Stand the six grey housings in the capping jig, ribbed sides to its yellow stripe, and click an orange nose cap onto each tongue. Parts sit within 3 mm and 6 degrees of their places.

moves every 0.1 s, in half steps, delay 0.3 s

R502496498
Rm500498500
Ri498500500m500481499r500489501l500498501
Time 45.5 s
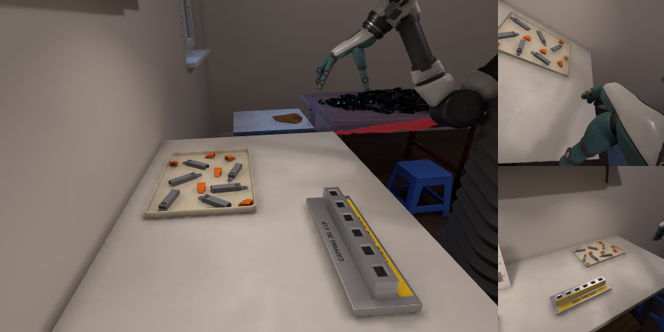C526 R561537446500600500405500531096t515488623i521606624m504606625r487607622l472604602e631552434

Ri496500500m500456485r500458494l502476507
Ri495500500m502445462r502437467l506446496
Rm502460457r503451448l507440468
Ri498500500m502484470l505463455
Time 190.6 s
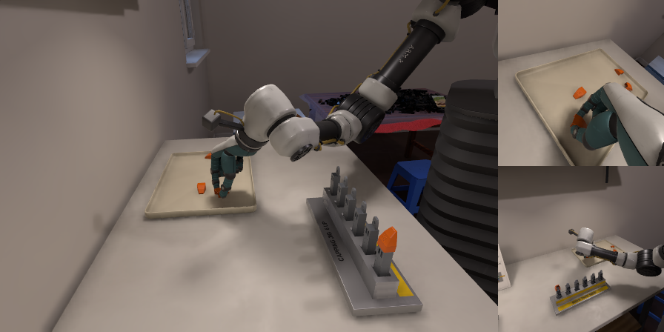C526 R481580389479597485450502586005t516534624i516563625m507545562r490543556l478542551e566553424

Rm500500501
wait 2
R502502500502498502500
R504510500
R504520500504496504500
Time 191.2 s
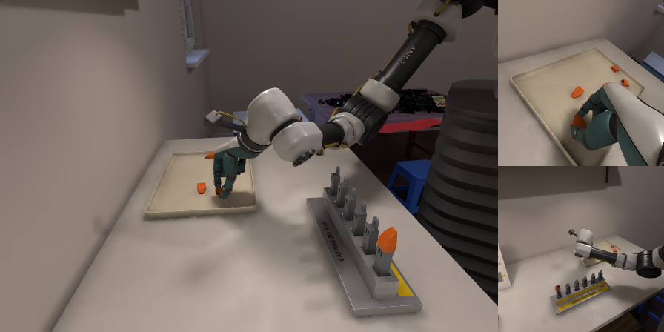C526 R482580389476596486453501588006t516533624i515563625m507545562r490543555l478542550e567553422

R504520500
R504516500502498502500
R502508500
hold
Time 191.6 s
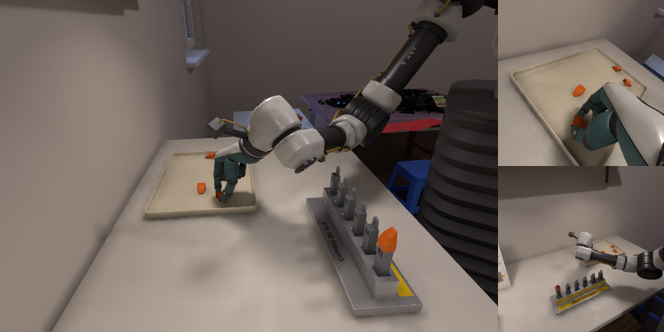C526 R482583389475596488451498587006t516533624i515563625m507545563r490543555l478542550e568554422

Rt502515495i503484494
Rt502518494i503481493
Rt503521492i504478491
Rt503524491i504475490
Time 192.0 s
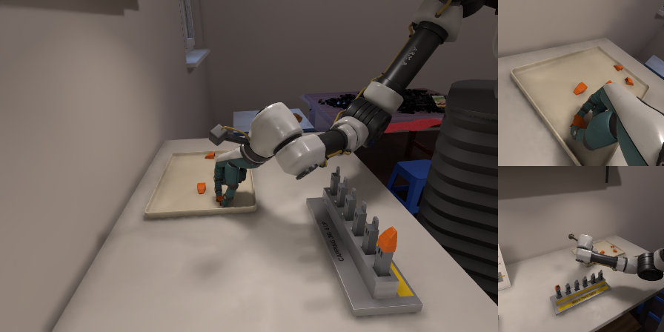C526 R482585389474596488451497587006t516533624i515564625m507545563r490543555l478542550e569555422

Rt501513496i502487496
Rt500499500i500501500
Rt500498500i500502500
Rt500497500i500502500
Ri500501500
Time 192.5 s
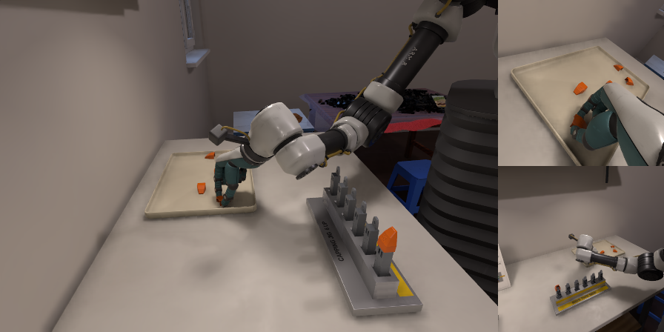C526 R482585389474596488451498587006t516533624i515563625m507545563r490543555l478542550e569555422

hold
hold
Rt500497501
hold
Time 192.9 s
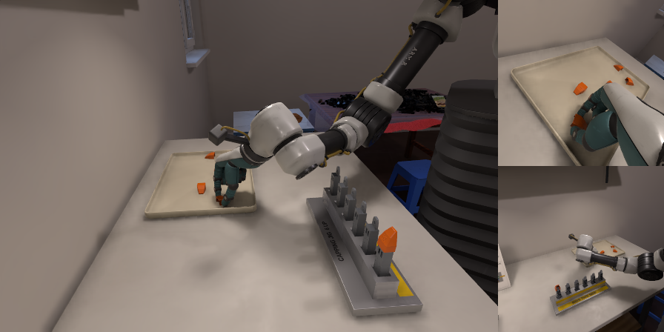C526 R482585389474596488451498587009t516532623i515567625m507545563r490543555l478542550e569555422

Rt500496501
hold
hold
Rt499496501i500499500
R502496500t499490501i500502500m500499504r500499502l500499501
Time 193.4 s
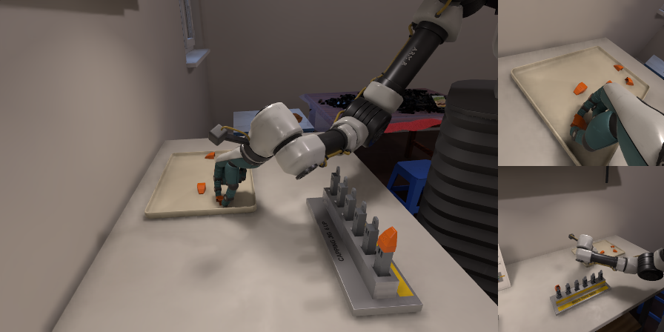C526 R482585389475596488451498587010t516531624i515567625m507545563r490543555l478542550e569555422

R502492500t499488501i500503500m500499506r500498506l501498505
R502484500t499488500i500503500m499500506r500498504l500499504
R502470500m500498505r500499507l500500504
R502456502502496498500t500501500m500499504l500499504
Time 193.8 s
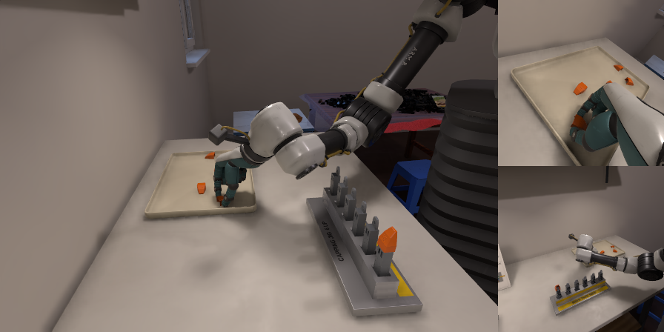C526 R482585389475596488451498587012t516529624i515567625m507545564r490543556l478541551e569555422

R504446504502486492500t500505500m500499504r500500504l501499504
R502450508505470484500r500500502
R502468510509452474500
R500486512513436468500m500501501l500500501
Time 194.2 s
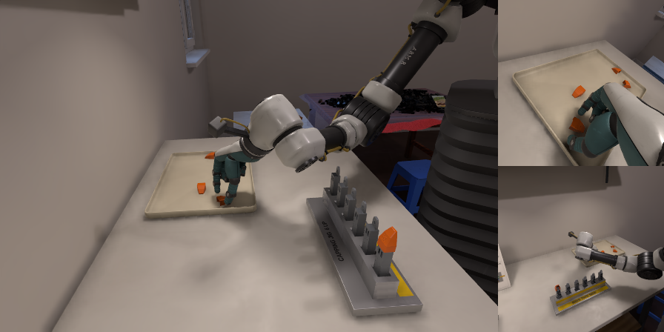C526 R482581389475596488450498587023t515518624i515570625m507543571r490541564l478540556e568554422

R502498514515430466500r500500501
R502504514513428470500
R504506514513426472500
R507504516511424474500
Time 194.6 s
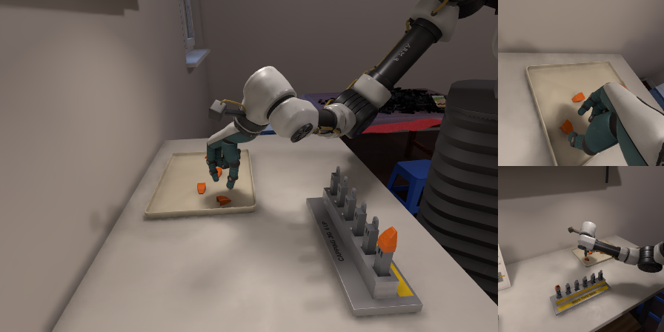C526 R483574391495599490426503567018t515523624i515570625m507543573r490541565l479539559e562550430

R507504518511426478500
R507502520509424480500
R509500518509424482500
R509498518507422484500
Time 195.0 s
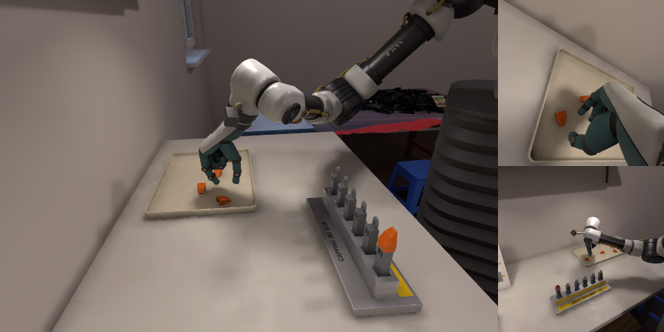C526 R484576394518598503404517522019t515523624i515570625m507544574r490541566l478539560e558545440

R509498516506422486500
R507496516502422488500
R506494512500422490500
R506492510498420494500
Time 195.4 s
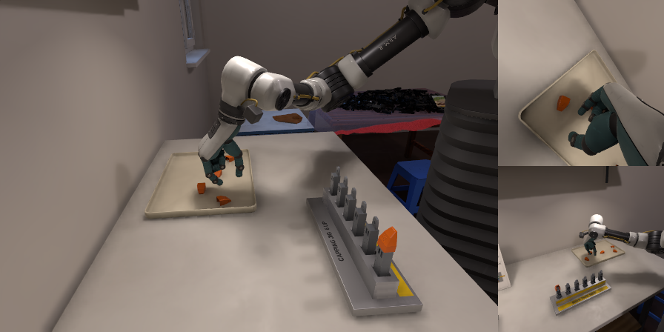C526 R485577399524594523409530472019t515523624i515570625m507544574r490541566l478539560e554538450

R506494506494420498500
R506494502490422500500
R504494496488422502500
R504496490484422507500
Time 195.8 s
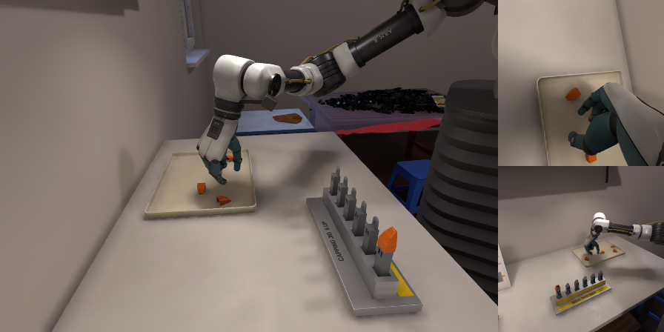C526 R486577402514593535441536428019t515523624i515570625m507544574r490541566l478539560e551530458

R501496482478426511500
R499498476472428515500
R497498470467432521500
R495500468465442523500
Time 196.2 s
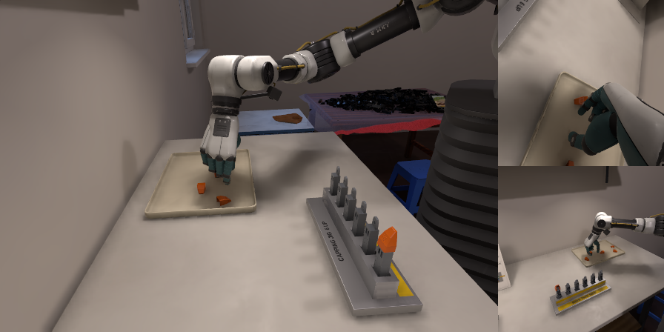C526 R485576401494595530488529405019t515523624i515570625m507544574r490541566l478539560e548522463

R491498472467454525500
R491498476473468521500
R493496484482480515500
R498498490490490508500
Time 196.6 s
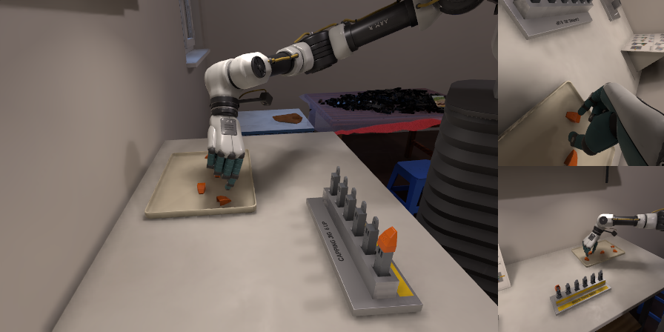C526 R484577395473596501531509405019t515523624i515570625m507544574r490541566l478539560e547517467

R500496496
hold
hold
R504504500
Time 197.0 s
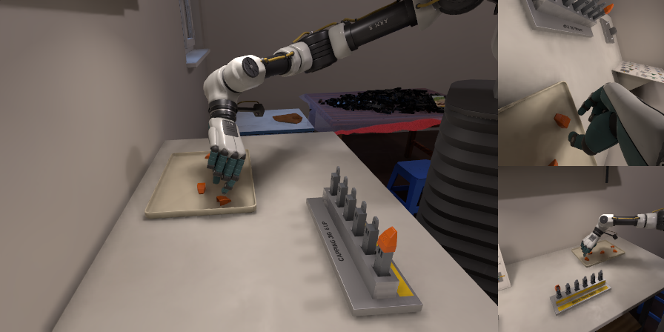C526 R481577390464592482546500411019t515523624i515570625m507544574r490541566l478539560e547517467

R504512498500498500500
R506520498
R506526498
R504526500
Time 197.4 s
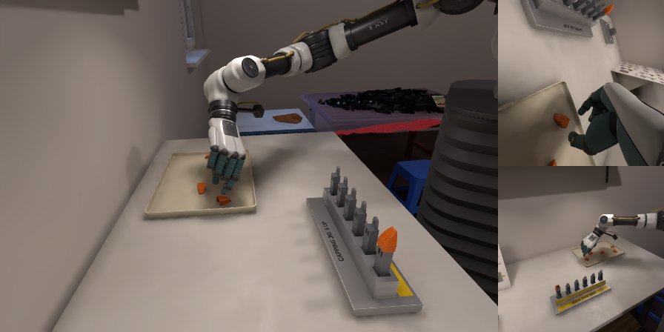C526 R481577390464591482546500411019t515523624i515570625m507544574r490541566l478539560e548517467

R504522500
R502514500
R504508500
hold
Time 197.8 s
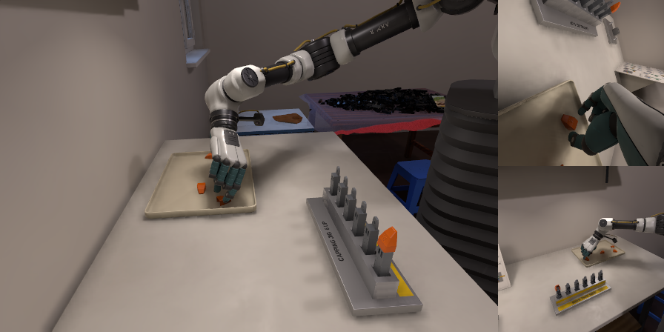C526 R482583390464591481547500412019t515523624i515570625m507544574r490541566l478539560e549522465

R502498500
hold
hold
hold
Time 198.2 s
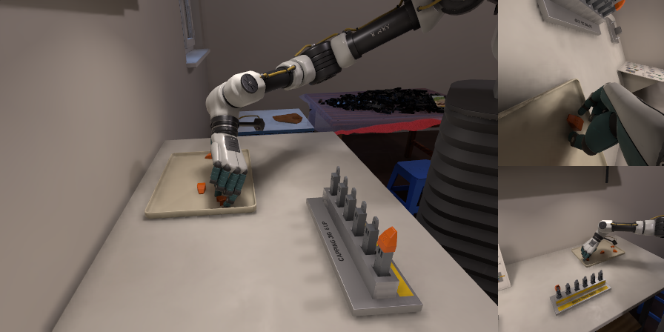C526 R482585390464591481547500412019t515523624i515570625m507544574r490541566l478539560e550524464

hold
hold
R502496498
Rt500501500
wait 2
Rt500505500i500495500
hold
Rt500504500i500495500
Rt500504500i500495500
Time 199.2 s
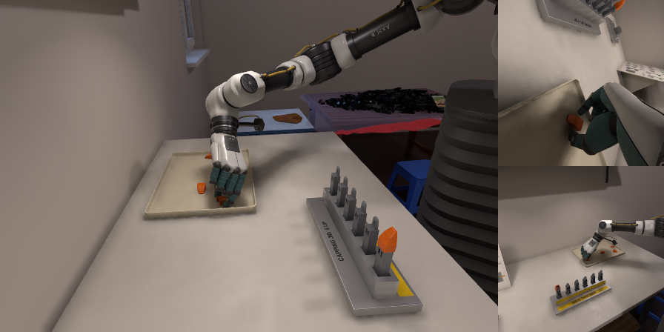C526 R482585390464591481547500412018t515524624i515570625m507544574r490541566l478539560e550525463

Rt500504500i500495500
Rt500504500i501495500
R502498500t500505499i501493498
Rt501517494i503481493m500500498r500500497l501500498
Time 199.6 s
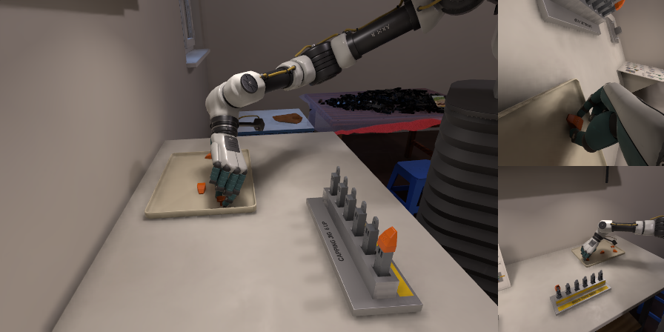C526 R482585389464591481547500412010t515529624i515564626m507544574r490541566l478539560e550525463

Rt503529488i505471487m500500497
Rt504532486i506470485m500500497r500500497l501500497
Rt503524491i504476490m500500497r500500497
R502494500t503524490i504475489m500500497r500500497l501500497
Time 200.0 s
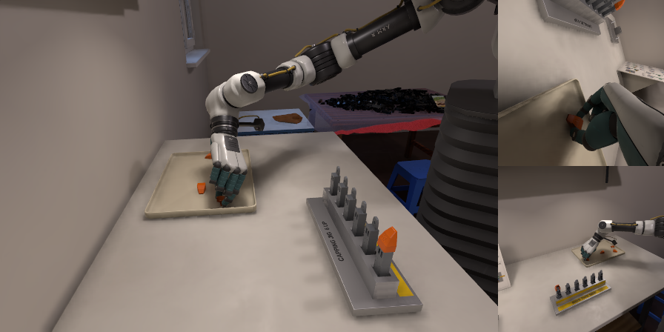C526 R482585389464591481547500412007t515531624i515561625m507544573r490541566l479539559e550525463

R504488502t503521492i501478491m500500497r500500497
R504478502t506524490i500475488m500500497r500500497l500500498
R504464498t506517494i503482493m500500497l500500498
R512456492498502494500t503513496i502487495m500500497r500501497l500500498
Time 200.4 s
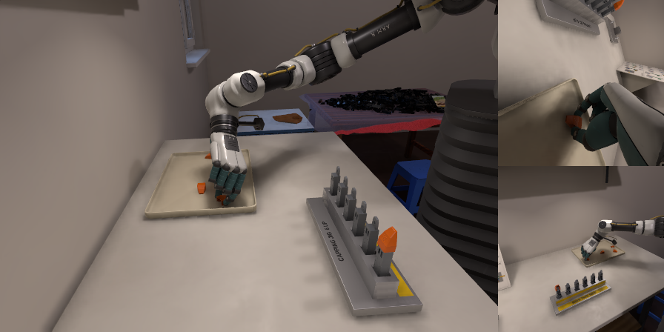C526 R482585389464591481547500412005t513533624i521561626m507544569r490540562l479539556e550525463

R521452481497506484500m500500497l500501498
R537456463495514466500
R552464442492520450500m500501498r499501499l500501499
R566468426490524436500
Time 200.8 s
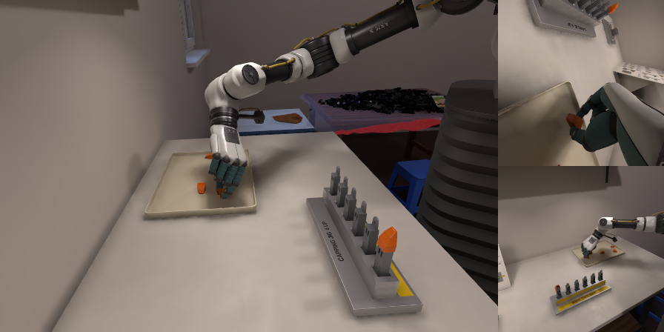C526 R483579389465592481546499411006t517531624i516561625m507544566r491540558l479539553e548520466

R573468414492522428500
R577464407498518426500r500501499l500501499
R581460403502514424500
R583458403506510426500
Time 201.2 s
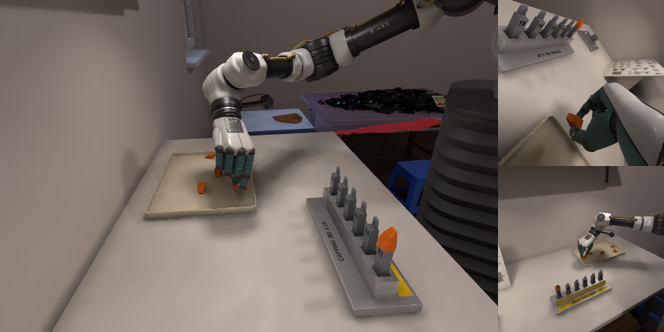C526 R493572378494598479531482407007t516531624i515561625m507545563r490542557l479540551e547523460

R585460407512506426500
R589466411520500425500
R591474417524496429500
R586486431526492439500
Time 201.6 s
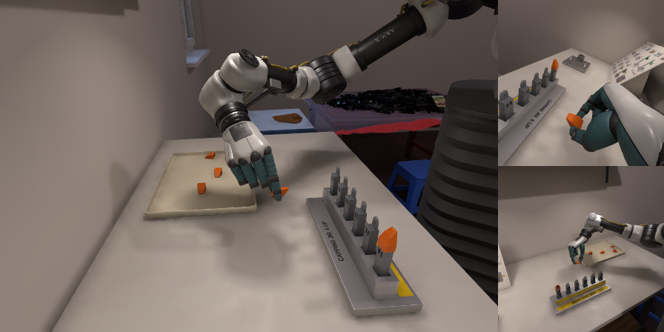C526 R511564359542588478508472404007t516531624i515561625m507545563r490542556l478541551e548534443

R578494445526492449500
R561498462523492461500
R543498475515494476500
R526498485510496486500
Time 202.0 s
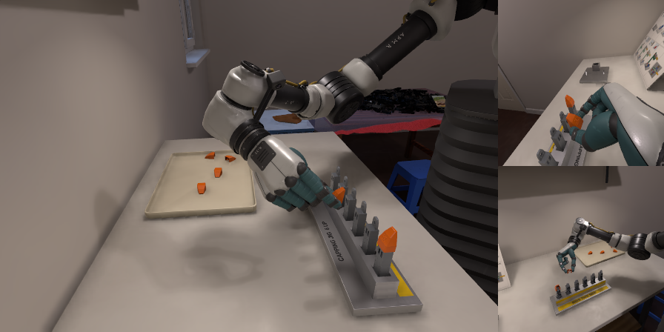C526 R529559344577563489500484401007t516531624i515561625m507545563r490542556l478541551e552540422

R516498493506498492500t499514496r500501500
R508498498
hold
hold
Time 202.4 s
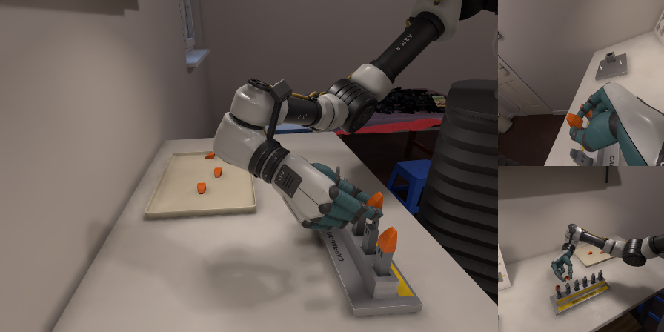C526 R541558337591542502503499400007t516531624i515561625m507545563r490542556l478541551e555542413

hold
R502500502
R502504502502502500500t502514496i502487496
R502510502504502500500
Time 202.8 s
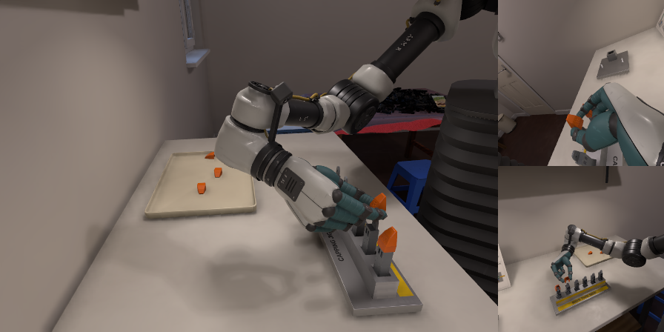C526 R541558337591541503503500400007t514531624i515561625m507545563r490543556l478541550e556542412

R502514502
R502518500
R502518500
R502516500
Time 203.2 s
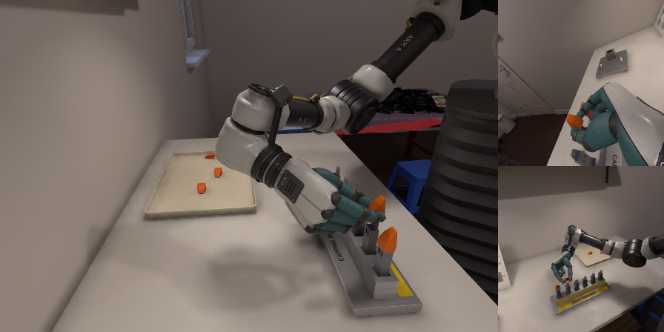C526 R541560337591540503502501400007t515531624i515562625m507545563r490543556l478541550e556542412

R502516500
R502512500
R502510502t501516495i502485495
Rt501519493i503482493
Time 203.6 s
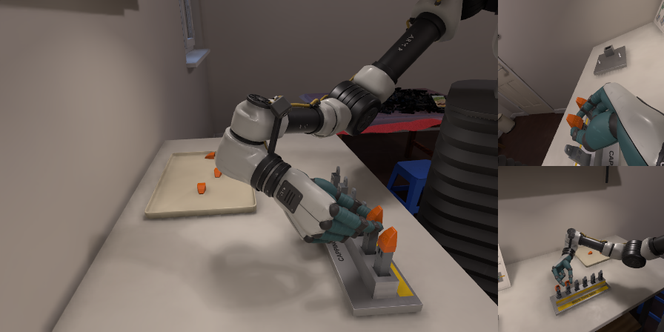C526 R541564337591540503502501400007t515531624i515562625m507545563r490543556l478541550e557543411

Rt500522492i504478492
R504500502t500525491i505475490
R504494502t500527489i505472488
R504486502t500531486i506470485
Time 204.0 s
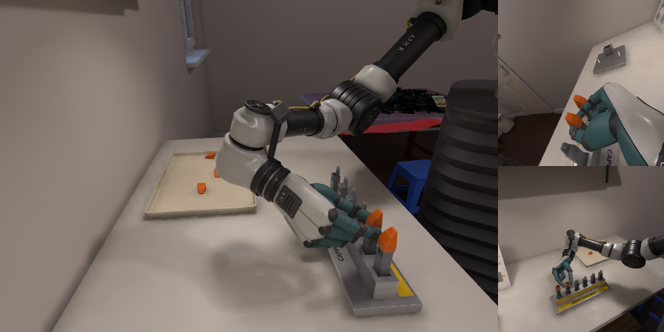C526 R541566337591540503503501400006t518532624i515561625m507545563r490543556l478541550e557542410

R502478502
R502476502t501527488i505473487
R504482502t501519493i504480492m500501499r500500499l500501500
R504488500t500512496i502486495
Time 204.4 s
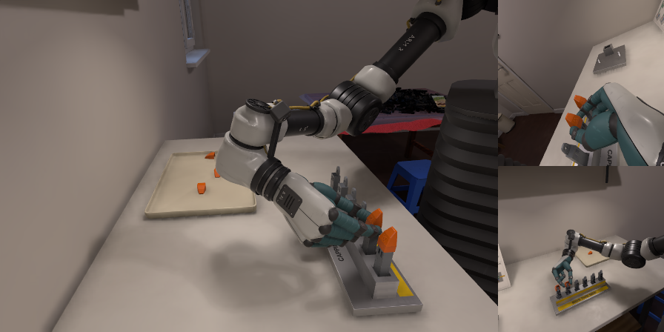C526 R541565337591540503502501400006t516532624i515561625m507545563r490543556l478541550e557543411

Rt500514496i501485495
Rt500518494i502481493m500500501
Rt500514496i502486495
hold
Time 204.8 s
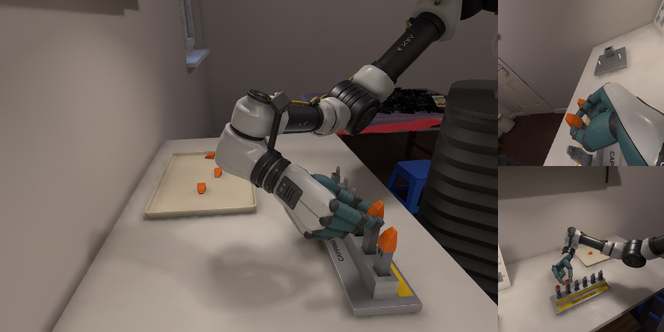C526 R541562337591541503502502400007t516532624i517561625m507546562r490543555l478542550e556542412

hold
hold
R504496502
hold
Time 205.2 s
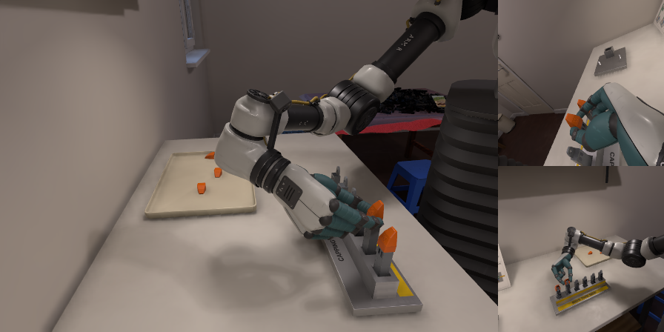C526 R541562337591540503502501400007t516531624i515561625m507546563r490543555l478542550e556542412

hold
hold
R504506500
R504514500
R504516500
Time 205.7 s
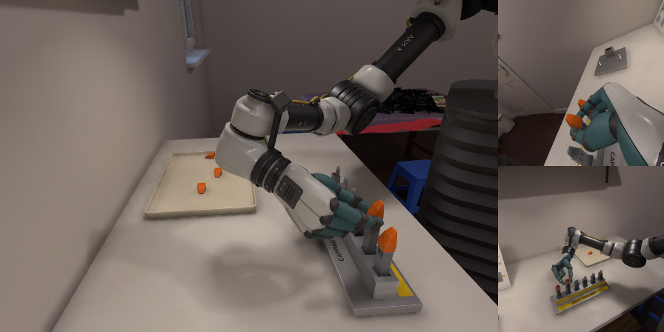C526 R541562337591540503502501400007t516531624i515561625m507546563r490543555l478542550e556542412

R502510502
R502504502
hold
hold
